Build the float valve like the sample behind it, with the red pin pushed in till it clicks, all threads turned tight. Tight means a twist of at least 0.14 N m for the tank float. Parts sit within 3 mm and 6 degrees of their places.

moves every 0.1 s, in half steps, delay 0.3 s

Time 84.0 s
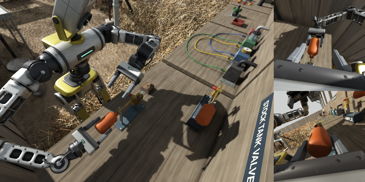C549 R477645321563500578578497437067e375625292 L488613341447553434422500563079e535609443

R502500501433500418500
R502500501433500418500
R500500500433500418500
R500500500433500418500
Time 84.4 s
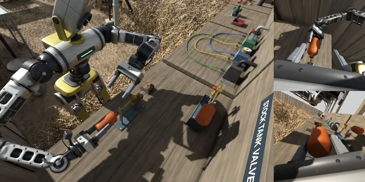C549 R477645321563501577551425458067e374628294 L488613341447553434422500563079e535609443

R500500500433500418500e498522510
R500500500433500418500
R500498500433500418500
R500500500433500418500
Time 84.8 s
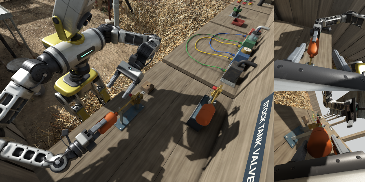C549 R477645321563500577493400506067e373633296 L488613341447553434422500563079e535609443

R499500502433500418500
R500500500433500418500
R500500500433500418500
R500500500433500418500
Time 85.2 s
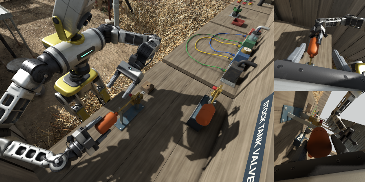C549 R477645321563500577439439550067e374641300 L488613341447553434422500563079e535609443

R499500502433500418500
R500500500433500418500
R500500500434500421500e517534524
R500500500445500436500
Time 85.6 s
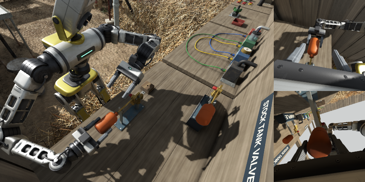C549 R477645321563500578423515562067e376652307 L488613341447553434422500563079e535609443

R499500502465500458484
R500500500494500493500
R500500500523500528500
R500500500547500557500
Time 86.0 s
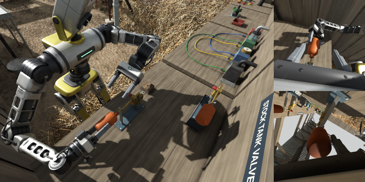C549 R477645321563500577449575542067e379658311 L488613341447553434422500563079e535609443

R500500500562500573500
R500500500567500582500
R500500500569500582500
R500500500567500582500
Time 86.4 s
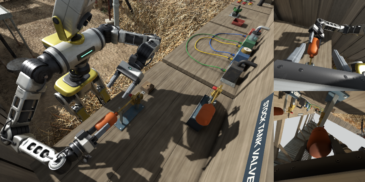C549 R477645321563500578432548555055e377653307 L488613341447553434422500563079e535609443

R500500500567500582500
R500500500567500582500
R500500500567500582500
R500500500567500582500
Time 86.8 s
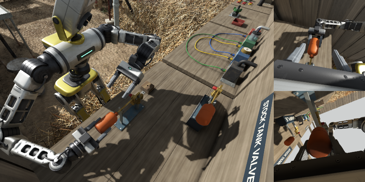C549 R477645321563500578426469560055e374644301 L488613341447553434422500563079e535609443

R500500500567500582500
R500500500567500582500
R500500500567500582500
R500500500567500582500
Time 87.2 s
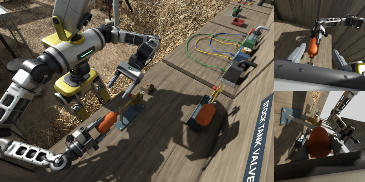C549 R477645321563500578467409527055e374635297 L488613341447553434422500563079e535609443

R500500500567500582500
R500500500567500582500
R500500500567500582500
R500500500567500582500
